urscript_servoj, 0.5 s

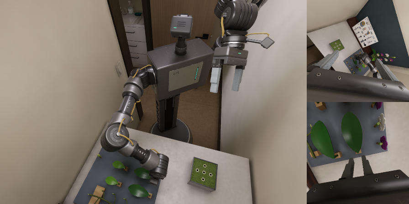R joints 96 37 -126 94 -65 4 -86, 510 -356 128, -8 -10 -99, -79 62 0, 24. L joints 166 2 -112 87 -48 40 -152, 459 -58 734, 56 -31 -77, 8 -90 43, 110. Torso joints 870. Base. Camera 684 -368 1096, -58 16 -80, 35 94 -6
servoj([1.6842, 0.6462, -2.1945, 1.6391, -1.1359, 0.0641, -1.5013]) # right
rq_move(200) # right
servoj([2.8920, 0.0369, -1.9551, 1.5149, -0.8406, 0.7038, -2.6575]) # left
rq_move(0) # left
set_torso([0.870])
set_base([0.000, 0.000, 0.0000])

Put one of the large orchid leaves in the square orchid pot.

servoj([1.6156, 0.6461, -2.1742, 1.5990, -1.1115, 0.0259, -1.5323]) # right
servoj([2.8933, 0.0365, -1.9563, 1.5115, -0.8413, 0.7074, -2.6598]) # left
set_torso([0.869])
set_base([0.000, 0.000, -0.0001])
